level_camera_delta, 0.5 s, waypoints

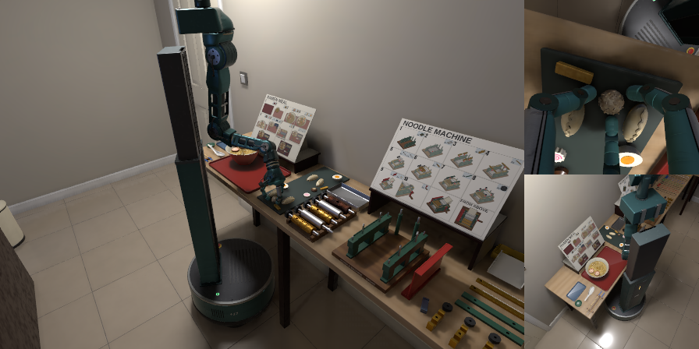R 23 808 1173, 0 100 0, -35 0 94, 45, tips 0 -31 153, 26 15 152, -27 15 152. Base. Camera 836, -2 50 87, 100 5 0

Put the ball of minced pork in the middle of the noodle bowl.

R500500500500500500484t500510500i493496500m506497500 B500500499
